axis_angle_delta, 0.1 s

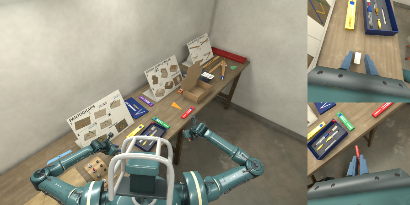R 463 -297 158, 53 14 -83, 27 -96 1, 8. L 480 154 40, 38 -53 -76, -80 -60 1, 36. Base. Camera -268 -4 1112, 74 -8 -67, -11 -99 0

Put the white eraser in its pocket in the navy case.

right position: 0.0 0.0 0.0; gripper: 0.8
left position: 0.2 -0.2 -1.5; rotation: 0.29 -0.72 0.63 0.1
